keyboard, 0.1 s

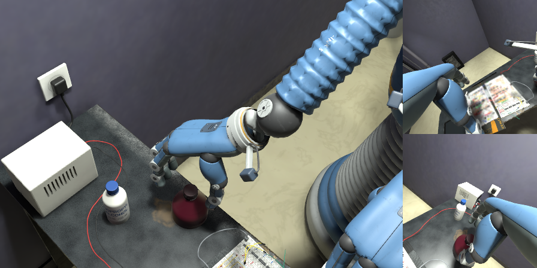R 1 854 508, -9 98 -16, -88 -1 48, 101, tips 26 11 198, 37 138 200, 7 139 200, -22 139 194. L 284 701 281, 0 100 0, 69 0 73, 154, tips 26 17 196, 37 -167 199, 7 -168 200, -22 -169 194. Camera 982, 3 79 61, 100 -4 0

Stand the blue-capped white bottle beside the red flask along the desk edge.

R> a17 r12 x3 thumb 0 4 0 index 0 -2 0 middle -1 -2 0
